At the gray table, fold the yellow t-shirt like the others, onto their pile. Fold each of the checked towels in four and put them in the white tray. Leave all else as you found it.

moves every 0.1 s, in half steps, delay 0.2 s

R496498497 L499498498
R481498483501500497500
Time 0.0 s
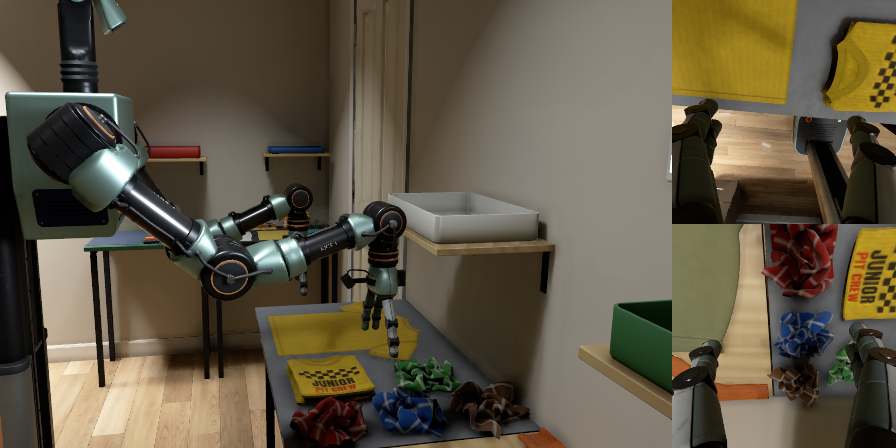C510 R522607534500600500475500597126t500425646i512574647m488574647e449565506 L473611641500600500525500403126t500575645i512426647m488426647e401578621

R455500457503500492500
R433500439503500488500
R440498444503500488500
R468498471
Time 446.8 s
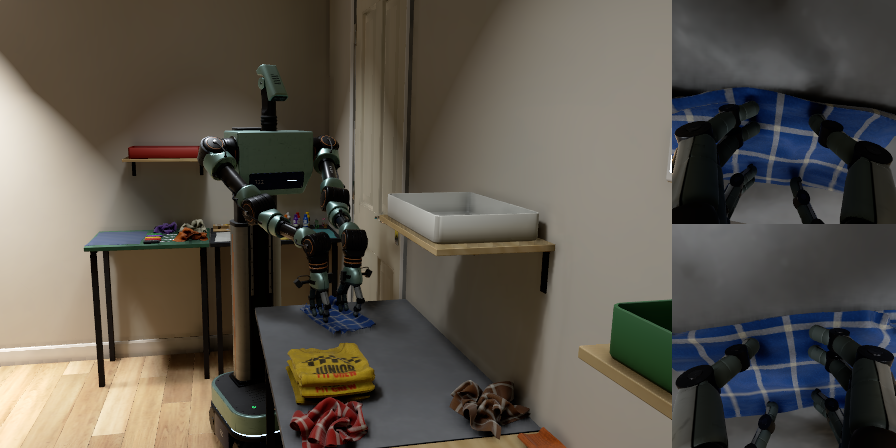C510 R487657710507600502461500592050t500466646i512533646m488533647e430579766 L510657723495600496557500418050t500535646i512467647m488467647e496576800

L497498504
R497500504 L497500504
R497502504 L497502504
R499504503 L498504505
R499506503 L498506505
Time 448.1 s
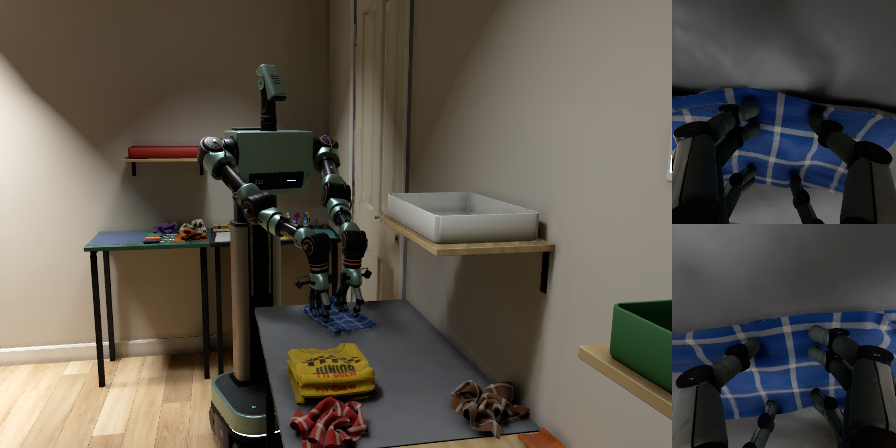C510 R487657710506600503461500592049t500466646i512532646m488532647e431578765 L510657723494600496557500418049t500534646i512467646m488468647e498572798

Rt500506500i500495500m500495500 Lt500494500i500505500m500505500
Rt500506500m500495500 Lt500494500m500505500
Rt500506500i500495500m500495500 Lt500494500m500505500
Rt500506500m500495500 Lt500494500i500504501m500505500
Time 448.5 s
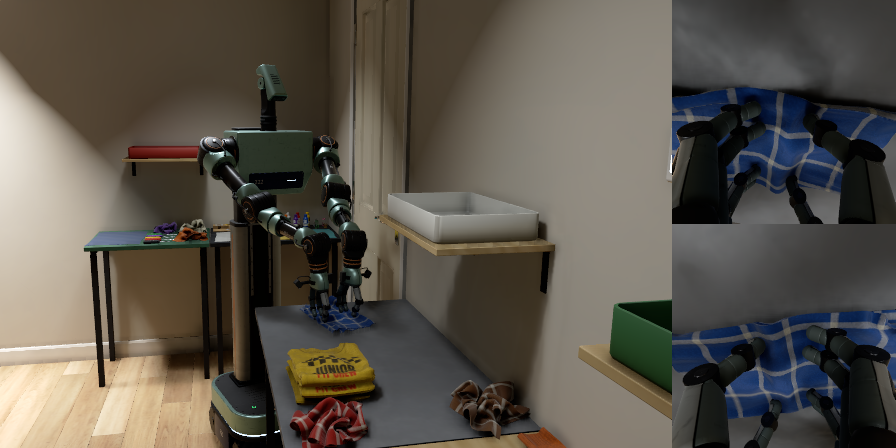C510 R487657710506600503461500592038t500473646i512530646m488526647e431578765 L510657723494600496557500418038t500527646i512470646m488474647e498572798

R499506503t500506500i500496501m500495500 L500508504t500494500i500504501m500505500
Rt500506500i500496501m500495500 Lt500494500m500505500
Rt500506500i500496501m500495500 L500506504t500494500i500504501m500505500
R498506501t500506500i500495500m500495500 Lt500494500i500504500m500505500
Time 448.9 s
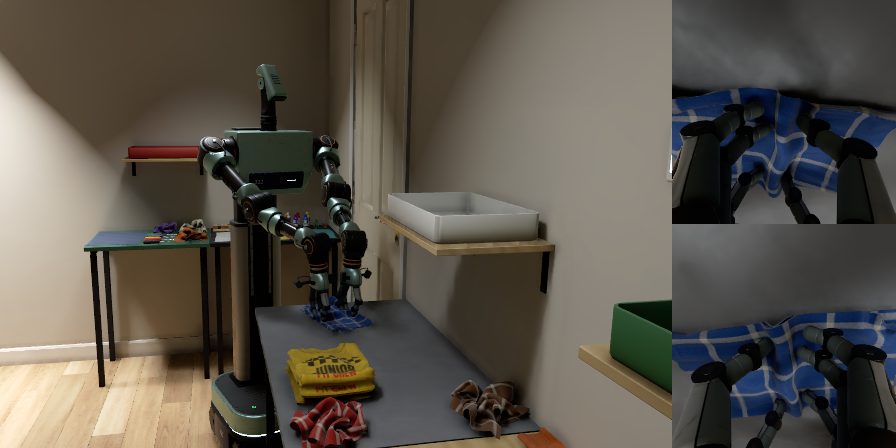C510 R487657710506600502461500592026t500480646i512527646m488520647e431578765 L510657722495600496557500418027t500520646i512472646m488480647e498571798

Rt500506500i500495500m500495500 Lt500494500i500505500m500505500
Rt500506500i500495500m500495500 Lt500494500m500505500
R497504504t500506500m500495500 Lt500494500i500504501m500505500
Rt500506500i500496501m500495500 Lt500494500i500504501m500505500
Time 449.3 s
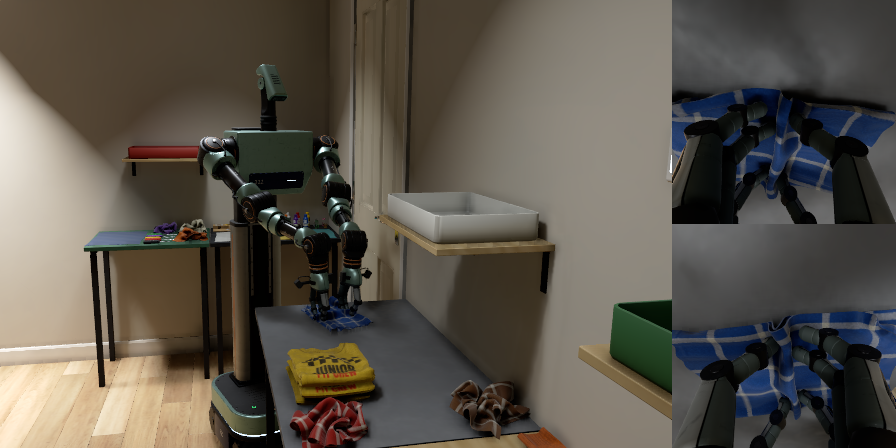C510 R488657710507600502461500592014t500487646i512522646m488515647e431577764 L510657722494600496557500418016t500513646i512476646m488485647e498571798

Rt500506500i500496501m500494500 Lt500495500i500504501m500505500
R497506504t500506500i500496501m500494500 L499508507t500494500i500505501m500506500
Rt500506499i500495500m500493499 Lt500494499i500505500m500506499
Rt500502499i500495500m500492499 Lt500494499i500505500m500507499
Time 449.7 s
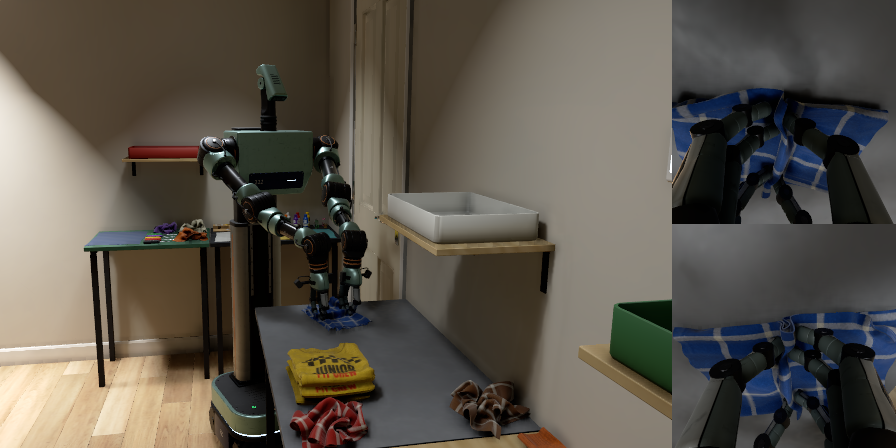C510 R487657710507600502461501592004t500493646i512518647m488510648e431578765 L510657722495600496557500418005t500507646i512480647m488490647e498571798

R496506502i500494500m500497499 L499506507t500499499i500505500m500503499
Rm500497498 Li500505500
Ri500494500 Li500505500
Rt500504498i500498499m500495498 L500508504i500505500
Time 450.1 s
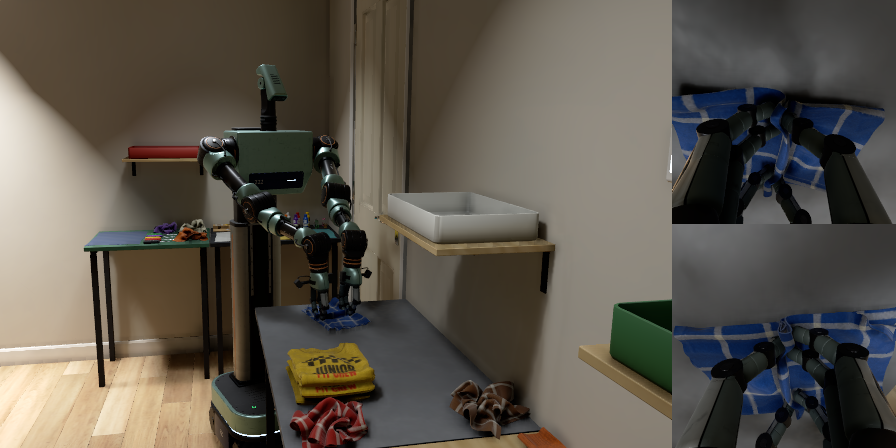C510 R488657710507600502461501592002t500493646i512514647m488509648e431578765 L510657722494600495557499418002t500506646i512484647m488491648e498572798

R496504502t500513493i500491496m500487495 Li500505500
Rt500521488i500485493m500481491 Lt500492496i500505498m500507497
Rt500526484i500481491m500477488 Lt500483491i500511495m500515493
R496504502t500525485i500483492m500477489 L499506507t500475485i500518492m500521489
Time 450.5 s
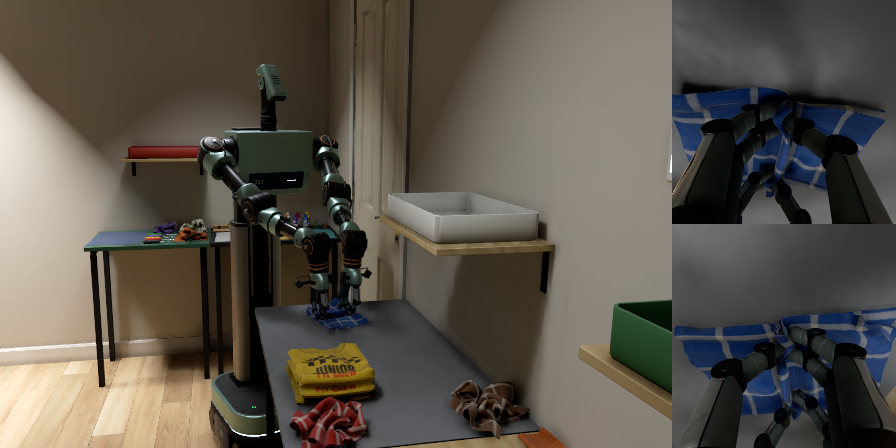C510 R487657710507600502461501592000t500494645i512511646m488509647e431578765 L510657722495600496557500418001t500507646i512487647m488491648e498571798

Lt500475485i500518492m500522489
R497504504 Lt500475485
R497506504
L500506509
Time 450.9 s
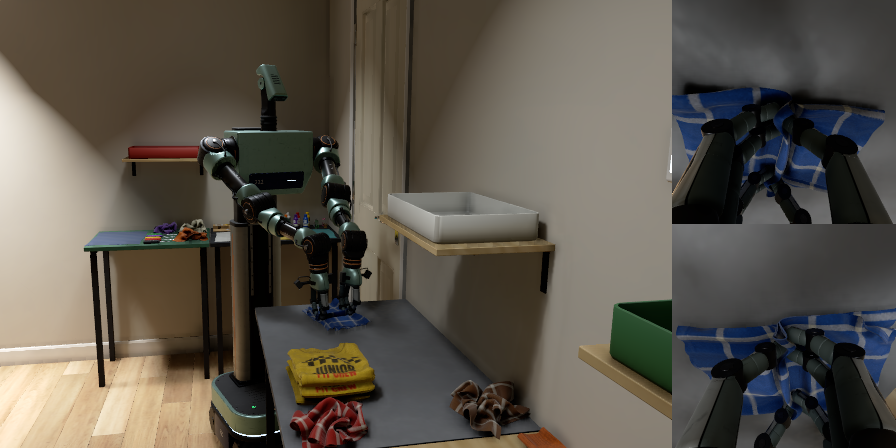C510 R488657710507600502461501592000t500495645i512510645m488509647e431578765 L510657722494600495557499418000t500506645i512488646m488492647e497572798

hold
R495504503 L499508507
hold
hold
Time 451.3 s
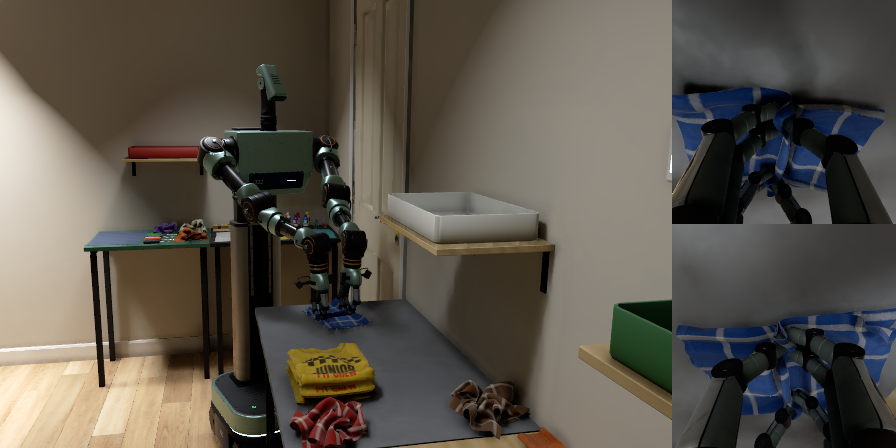C510 R488657710507600502461501592000t500495645i512510645m488509647e431578765 L510657722495600495557499418000t500506645i512488646m488492647e497573799

R496506502
L500506509
hold
hold
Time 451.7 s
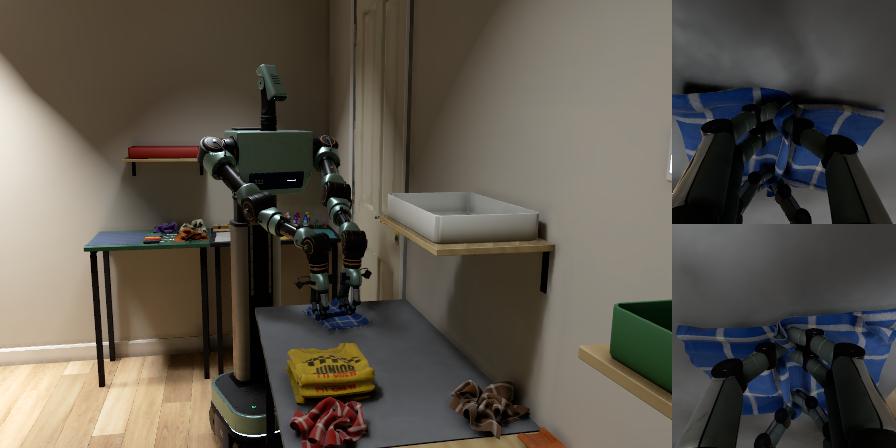C510 R488657710507600502460501592000t500495645i512510645m488509647e431578765 L510657722495600495557499418000t500506645i512488646m488492647e498571798

hold
R495504504 L499508507
hold
hold
R496506502
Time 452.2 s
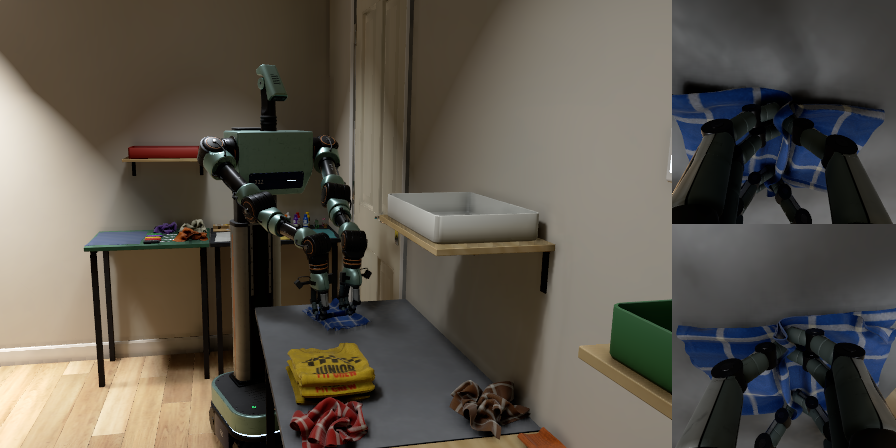C510 R488657710507600502461501592000t500495645i512510645m488509647e431578765 L510657722495600495557499418000t500506645i512488646m488492647e498572798

L500506509
hold
hold
L499508507
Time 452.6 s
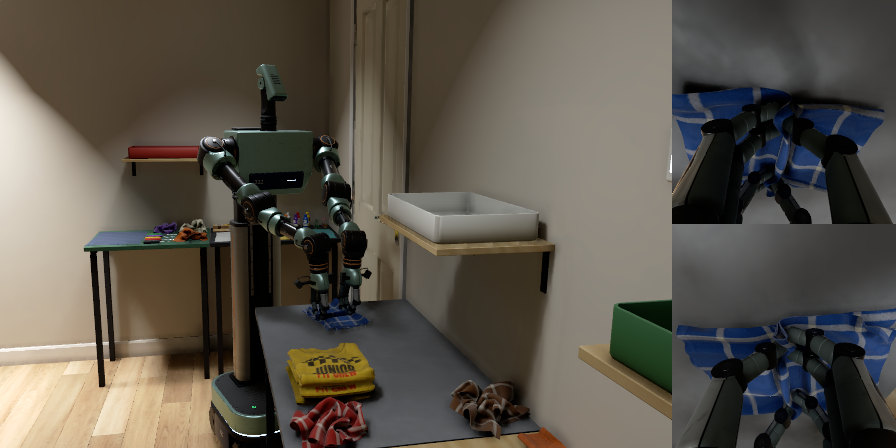C510 R488657710507600502460501592000t500495645i512510645m488509647e431578765 L510657722495600495557499418000t500506645i512488646m488492647e498571798

hold
R496504502
hold
hold
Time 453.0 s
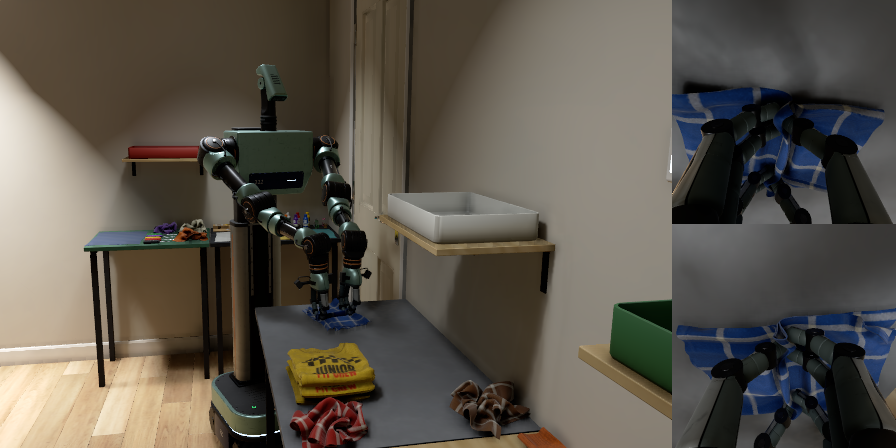C510 R488657710507600502460501592000t500495645i512510645m488509647e431578765 L510657722495600495557499418000t500506645i512488646m488492647e498571798

R495498503 L500502509
R497490504 L500494509
R501470502502502499500 L501474506501500502500
R504448500 L502450504499498503500
R507434497501502497500 L502432499497498504500
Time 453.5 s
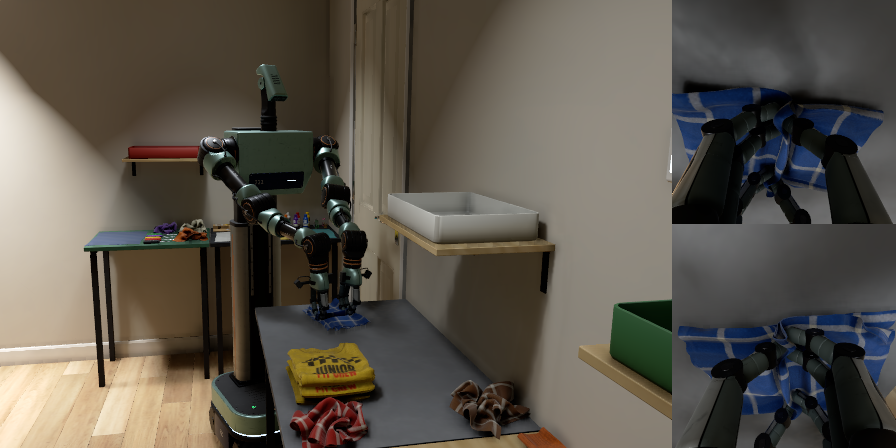C510 R488657710507600503461500592000t500495645i512510645m488509647e430579765 L510657722494600496557500418000t500505645i512489646m488492647e497574799

R508430494500500496500 L505430496496500502500
R510428489500500496500 L507430488496500502500
R509432487500500496500 L508432485496500502500
R508430485 L510428484
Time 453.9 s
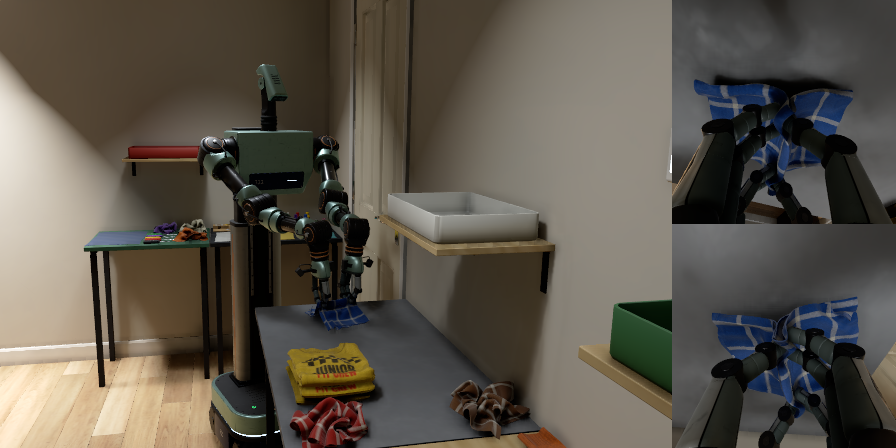C510 R489645709509600503462501592000t500496645i512510645m488509647e431580766 L510645721492600494558500418000t500505645i512489645m488492647e495578802

R507428488 L507428488
R507428488498500501500 L507428488499500498500
R507428488 L506430488
R507428488 L507428488
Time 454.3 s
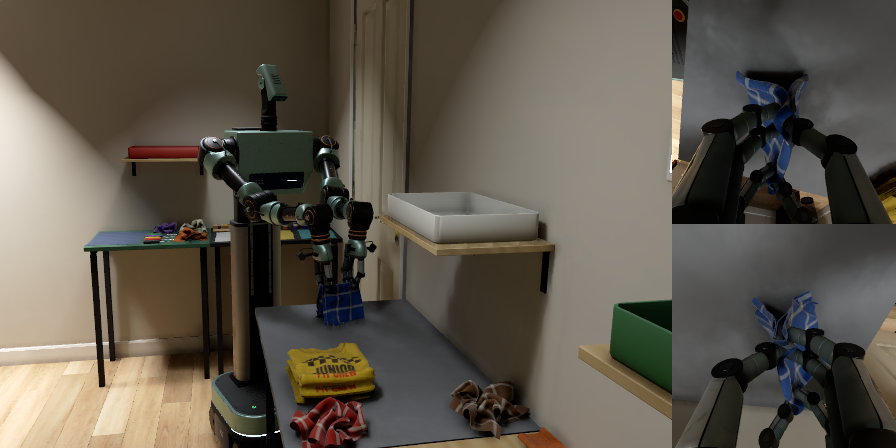C510 R491631705511599503462501592000t500496645i512510645m488509647e432575764 L513631718492599492558499418000t500505645i512489645m488492647e496574799

R506428488 L507428488
R506430488497500499500 L508430489499500498500
R506428488 L506428490
R505430491 L505428491499500498500
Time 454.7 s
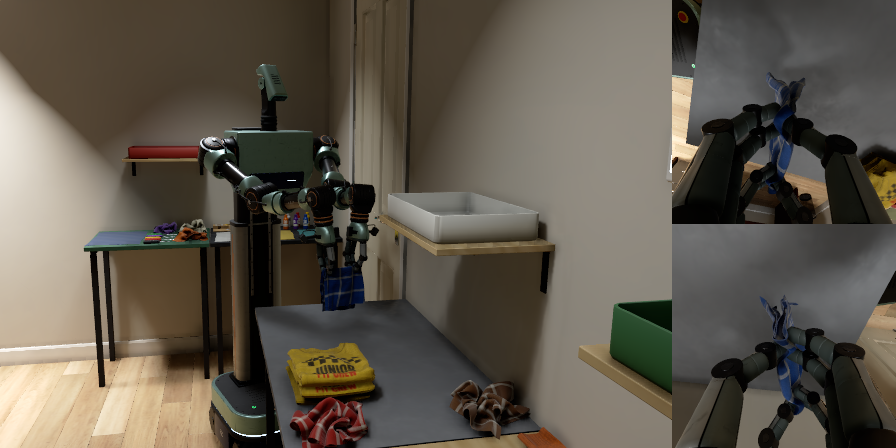C510 R493616702510599502461502592000t500496645i512510645m488509647e434568761 L514617714492599492558498418000t500505645i512489645m488492647e498567796

R505428491497500499500 L505428491497500499500
R506428493 L504430494496500497500
R504428494497500499500 L506428493
R504428494495500498500 L504426494496500497500
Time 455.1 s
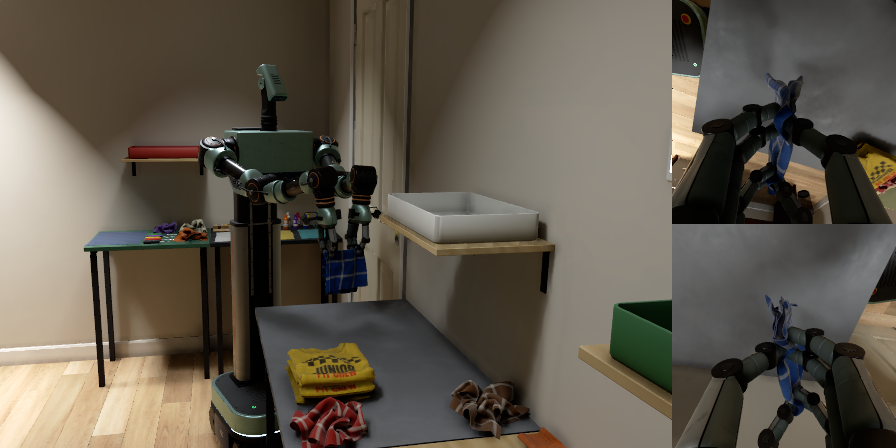C510 R495602699511599500462504592000t500496645i512510645m488509647e436560758 L516602711494599491558496418000t500505645i512489645m488492647e500559793

R502430495495500498500 L505428496496500497500
R504426494495500498500 L502428495494500496500
R504426494495500498500 L505426496494500496500
R501430497495502498500 L503430496494500496500
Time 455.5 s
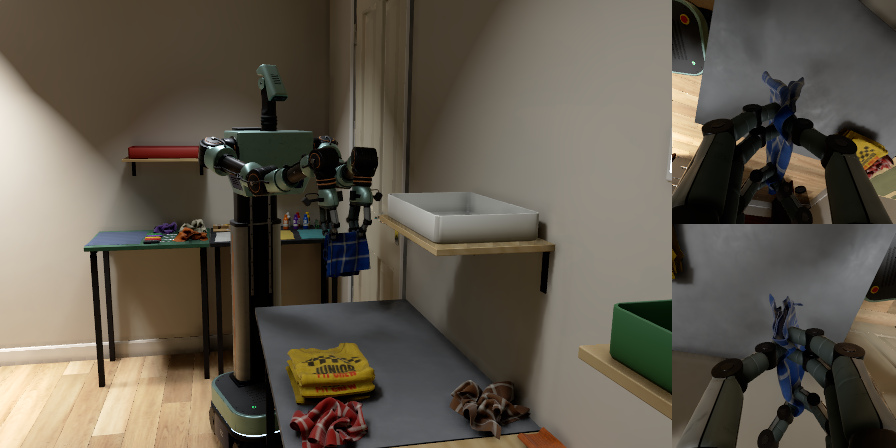C510 R496587697512599497462507592000t500496645i512510645m488509647e437552756 L517588709496599489558493419000t500505645i512489645m488492647e501551791

R501434497494502496500 L503432496
R500456500 L500458500497500499500
L500482504
hold
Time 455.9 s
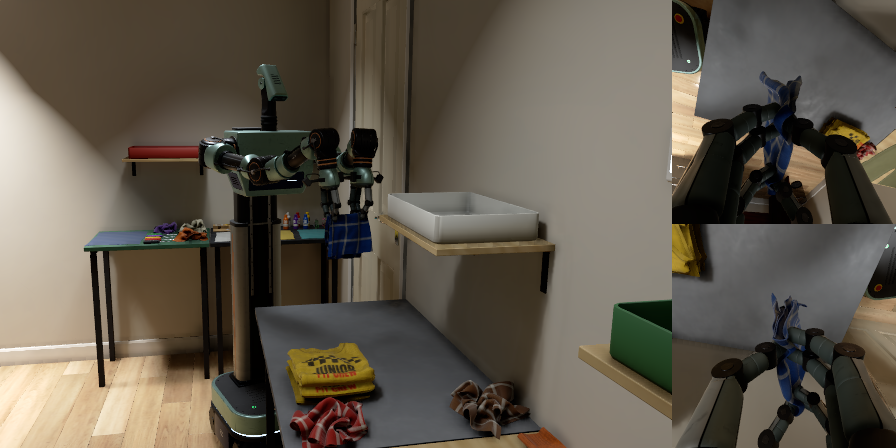C510 R497573696514599493462511592000t500496645i512510645m488509647e438543754 L518573707498599485558489419000t500505645i512489645m488492647e501542790

hold
hold
hold
hold
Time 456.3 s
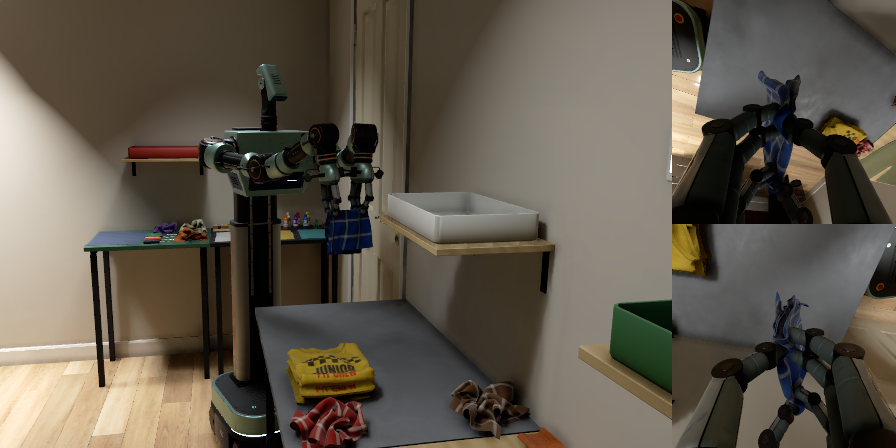C510 R497571695514599493463512592000t500496645i512510645m488509647e438542754 L518571707498599485558489419000t500505645i512489645m488492647e502541790

hold
hold
hold
R495498504 L498498505
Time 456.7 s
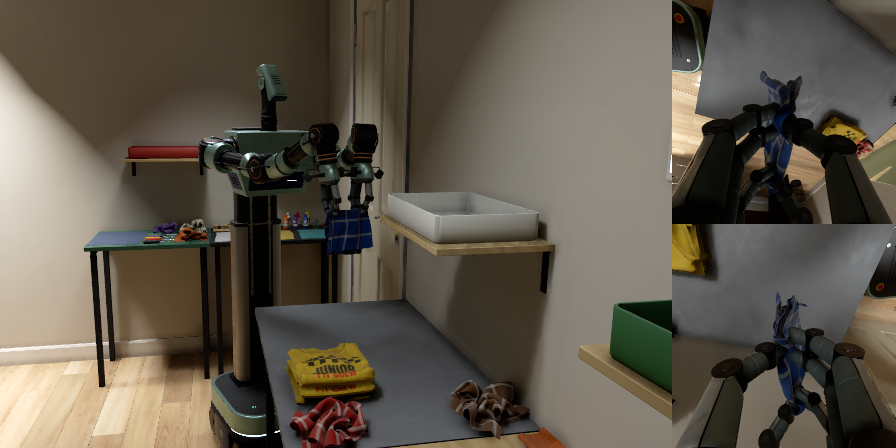C510 R497571695514599493463512592000t500496645i512510645m488509647e438542754 L518571707498599484558489419000t500505645i512489645m488492647e502541790

hold
hold
hold
hold
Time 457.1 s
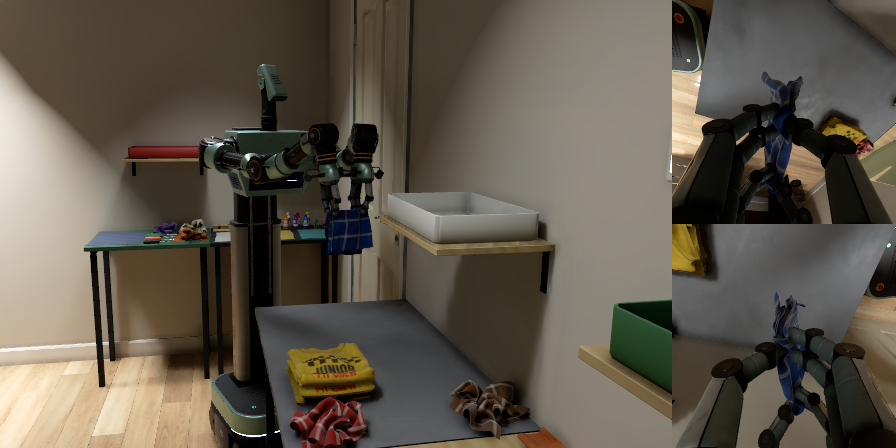C510 R497571695514599493462512592000t500496645i512510645m488509647e438543754 L518571707498599484558489419000t500505645i512489645m488492647e502541790

hold
hold
hold
hold
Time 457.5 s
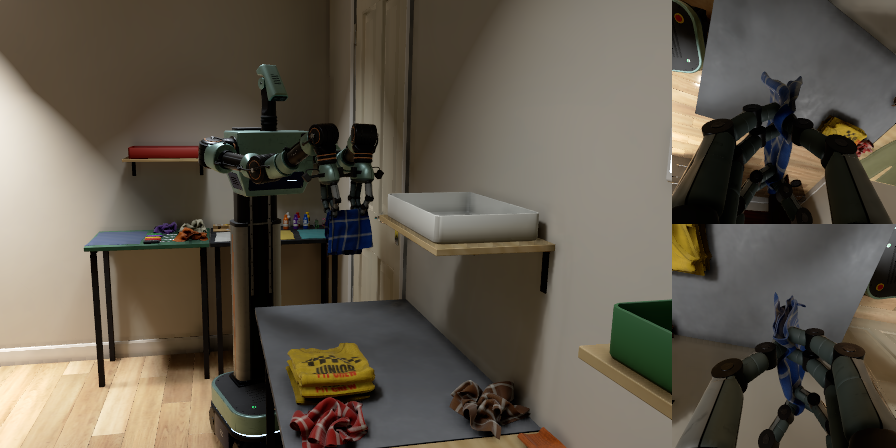C510 R497571695514599493462512592000t500496645i512510645m488509647e438543754 L518571707498599484558489419000t500505645i512489645m488492647e502541790

hold
hold
hold
hold
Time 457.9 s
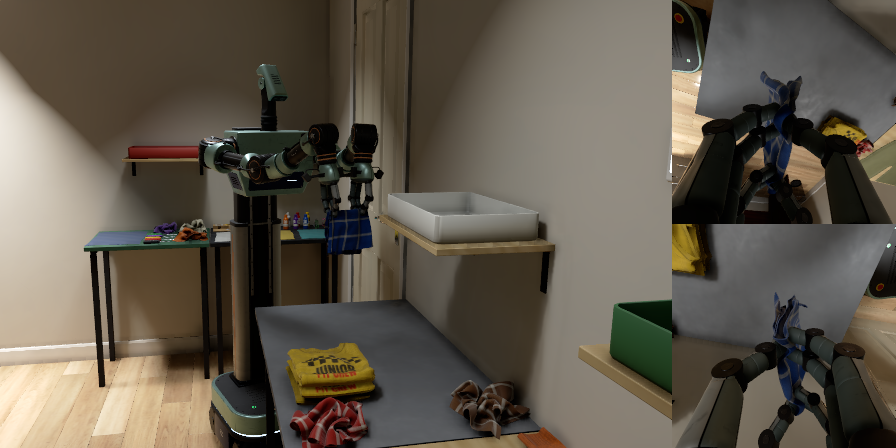C510 R497571695514599493462512592000t500496645i512510645m488509647e438543754 L518571707498599484558489419000t500505645i512489645m488492647e502541790

hold
hold
hold
hold
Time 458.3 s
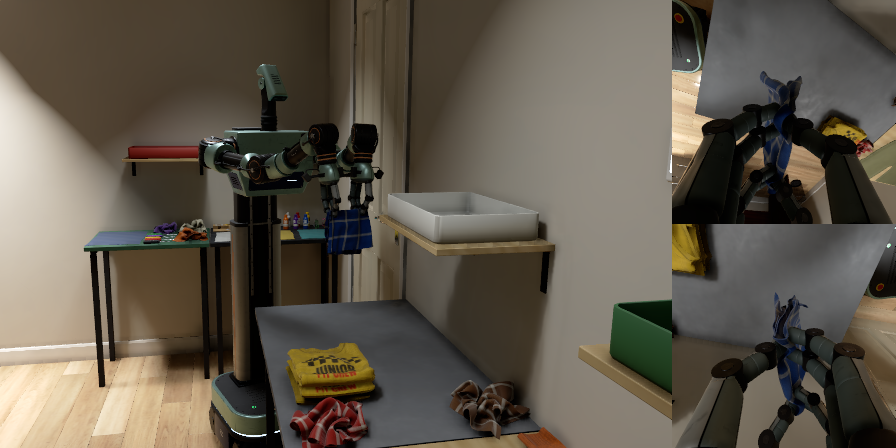C510 R497571695514599493462512592000t500496645i512510645m488509647e438543754 L518571707498599484558489419000t500505645i512489645m488492647e502541790

hold
hold
hold
R497496504 L498496505
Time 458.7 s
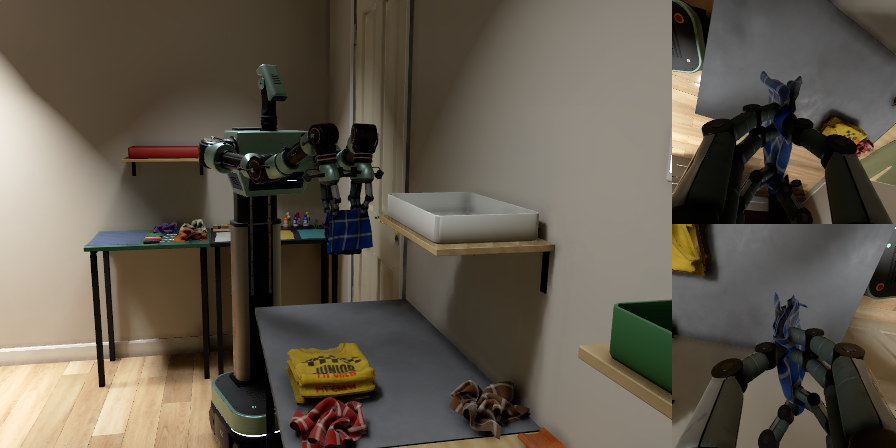C510 R497571695514599493462512592000t500496645i512510645m488509647e438543754 L518571707498599484558489419000t500505645i512489645m488492647e502541790

R497488504e499482498 L498488505e500484500
R497478504e499470498 L498478505e501474497
R498466505e499460498 L497466504499500498500e500462500
R498458505e499452498 L498458505e502452499
R497446504e499442498 L498448505e502440499
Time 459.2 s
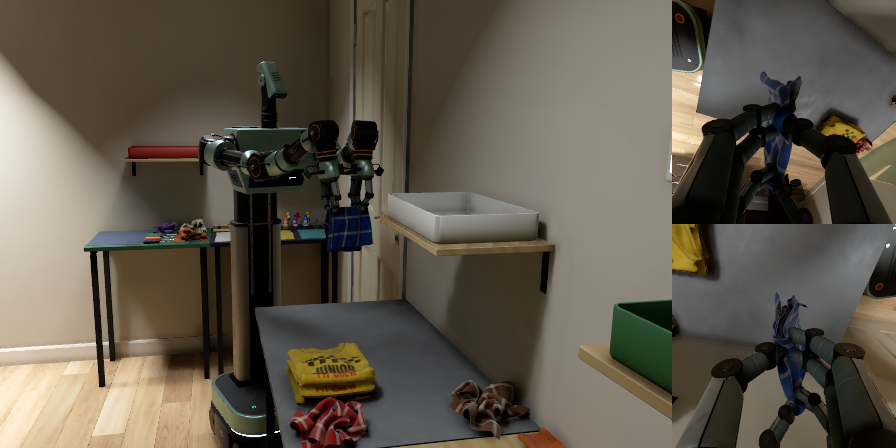C510 R497568695514599493462512592000t500496645i512510645m488509647e438540754 L518568708498599484558488419000t500505645i512489645m488492647e502539790

R497440504e498436496 L498442505e504434500
R497442504e498436496 L498440505e504434498
R497448504e499442498 L498446505e504440500
R497450504e499444498 L498450505e503442501
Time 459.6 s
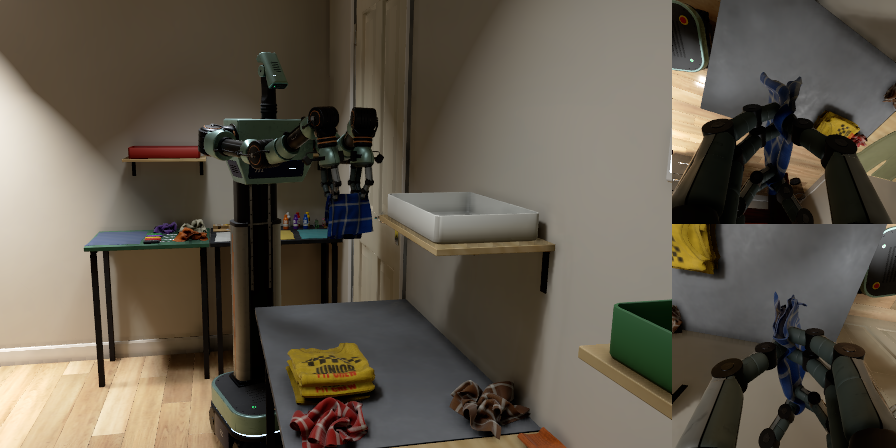C510 R497557695514599493462512592000t500496645i512510645m488509647e438530754 L518557707498599484557488419000t500505645i512489645m488492647e501529790

R497452504e499446498 L497452504e503444501
R497450504e499444498 L499450503e503442501
R496452506e499448498 L498454505e503446501
R496450506e499444498 L498450505e503444501
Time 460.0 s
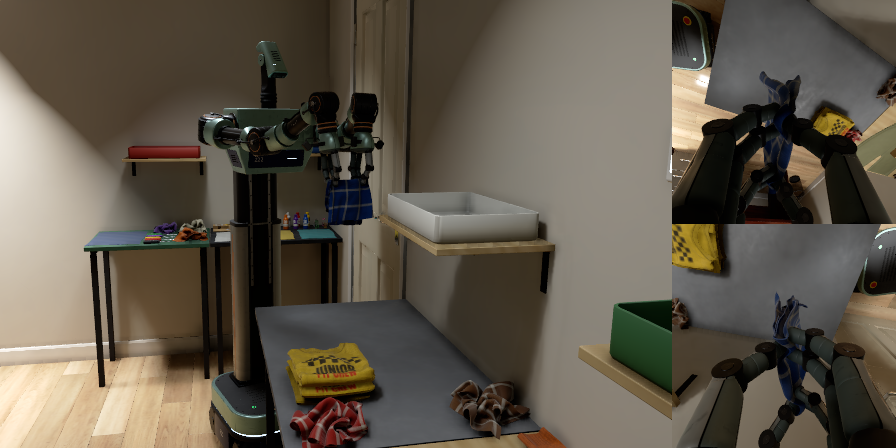C510 R497546695514599493462512592000t500496645i512510645m488509647e438520754 L518547707498599484558488419000t500505645i512489645m488492647e502519790

R497450504e499444498 L498450505e503444501
R497452504e499444498 L498452505e503446501
R497452504e499444498 L498452505e503446501
R497452504e499446498 L498452505e503444501
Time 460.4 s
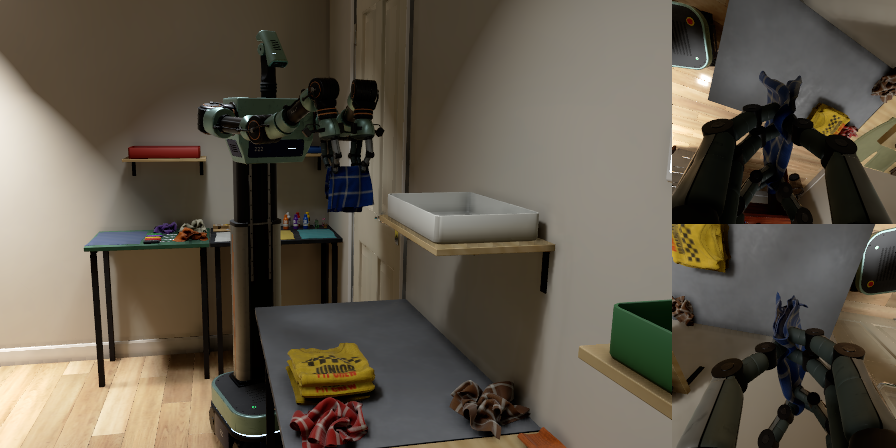C510 R497536695514599493462512592000t500496645i512510645m488509647e438510754 L518537707498599484558488419000t500505645i512489645m488492647e502509790

R497450504e499444498 L498452505e503444501
R498452505e499446498 L498452505e503444501
R498452505e499444498 L498452505e503444501
R496454506e499448498 L498454505e503446501
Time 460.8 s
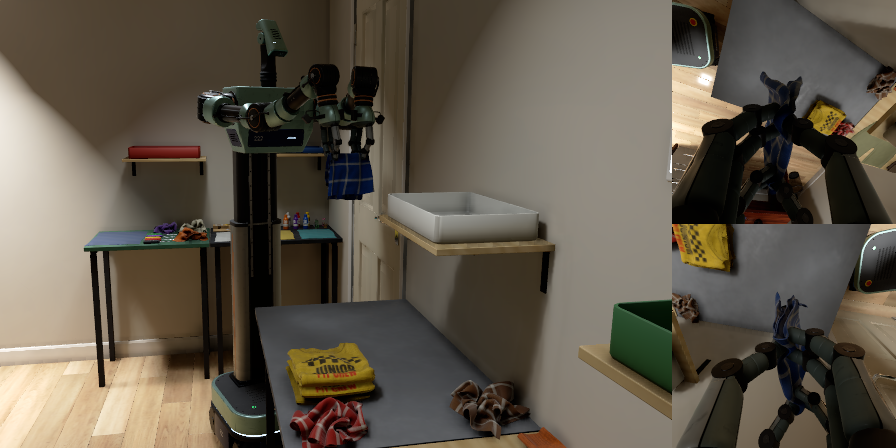C510 R497527695514599493462512592000t500496645i512510645m488509647e438500754 L518527707498599484558488419000t500505645i512489645m488492647e502499790

R495464504e499454498 L498464505e503454501
R497474504e499464498 L498472505e503464501
R497486504 L498486505
L498494505
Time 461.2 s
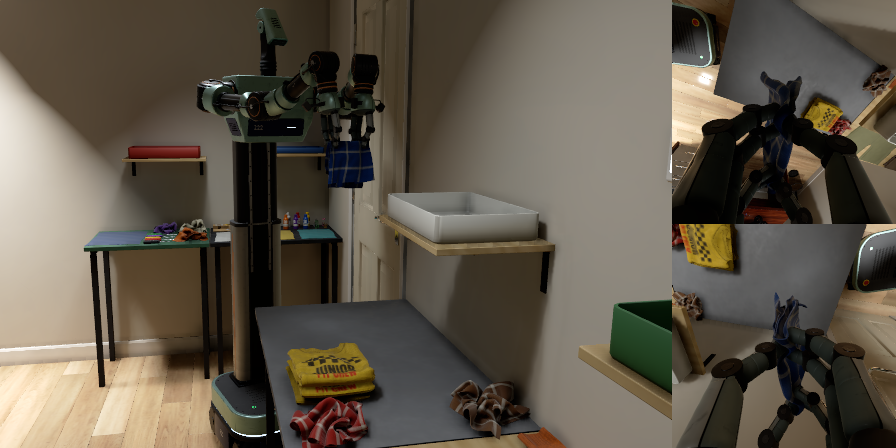C510 R497518695514599493462512592000t500496645i512510645m488509647e438491754 L518519707498599484558488419000t500505645i512489645m488492647e501490790

hold
hold
hold
hold
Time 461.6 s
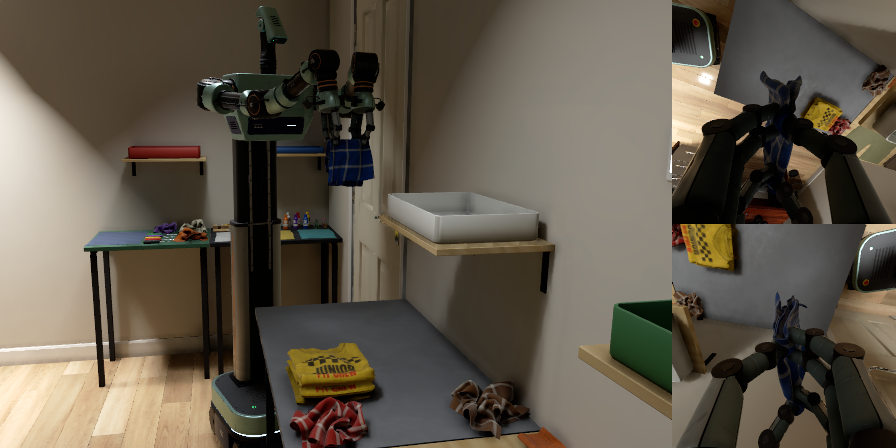C510 R497518695514599493462512592000t500496645i512510645m488509647e438489754 L518518707498599484558488419000t500505645i512489645m488492647e501488790

hold
B499496503
B496488510
B493476519
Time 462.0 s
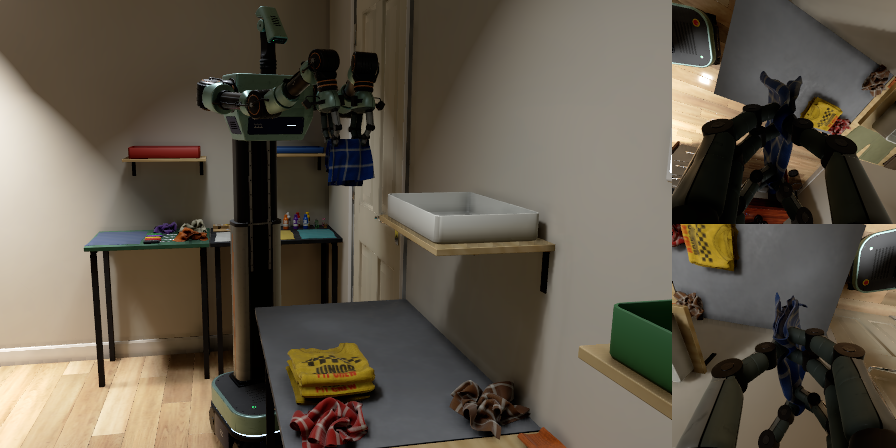C510 R497517695514599493462512592000t500496645i512510645m488509647e438489754 L518518707498599484558488419000t500505645i512489645m488492647e501488790

B490465528
B487454536
B485446542
R487496502 B483440547
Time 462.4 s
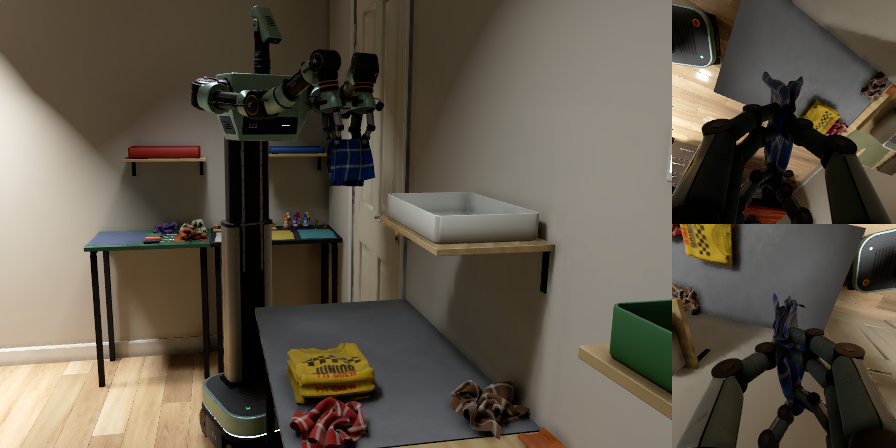C510 R497518698514599494457512589000t500496645i512510645m488509647e434490753 L518518711499599484563488423000t500505645i512489645m488492647e496488791

B483436550
B482434553
B483433553
B483437550
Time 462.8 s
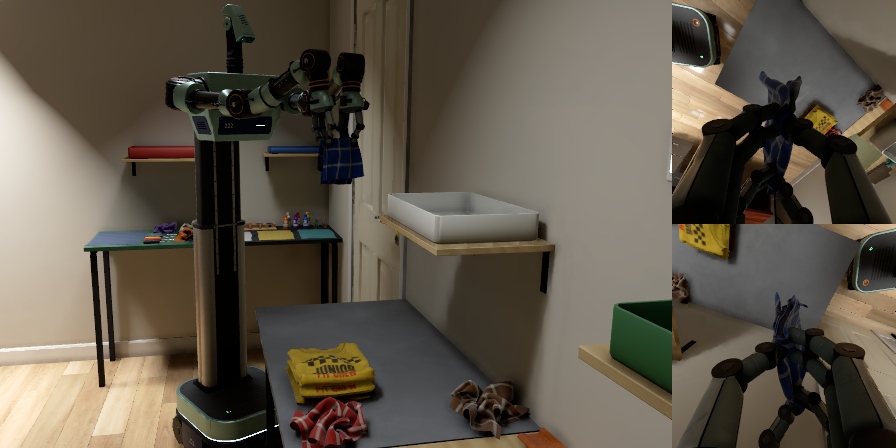C510 R491517702515599496445512583000t500496645i512510645m488509647e423489748 L509518718502599484572488432000t500505645i512489645m488492647e479488795

B484440548
B486448542
B488457534
B490467527
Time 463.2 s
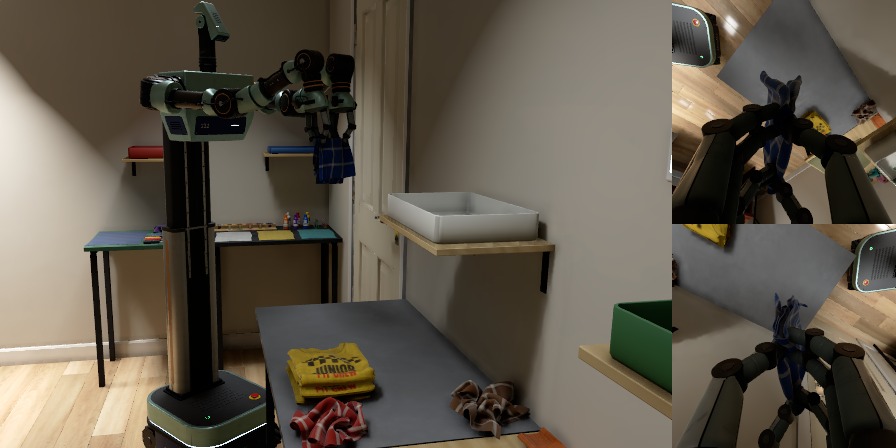C510 R486517706516599498434512574000t500496645i512510645m488509647e412489742 L502518724504599485582488443000t500505645i512489645m488492647e461488796

B493477519
B497489509
B500494504
B500490507
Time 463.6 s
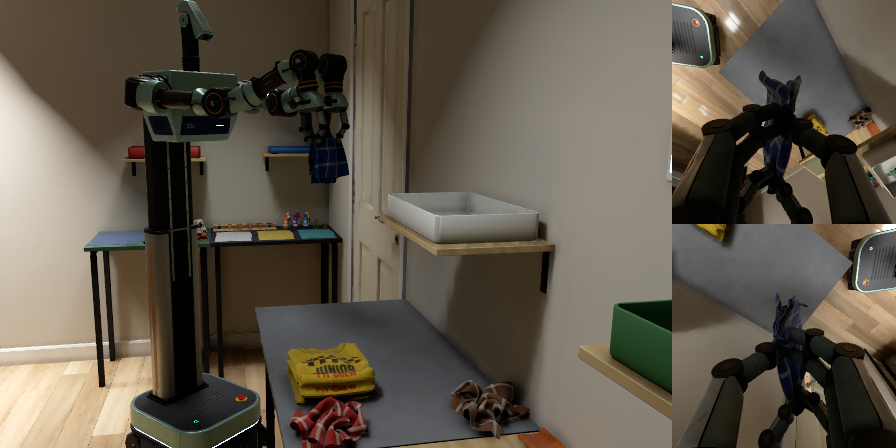C510 R483517707516599499428512569000t500496645i512510645m488509647e407489737 L498518727505599485585488449000t500505645i512489645m488492647e450488796

B500479516
B501469524
B502458530
B502449536
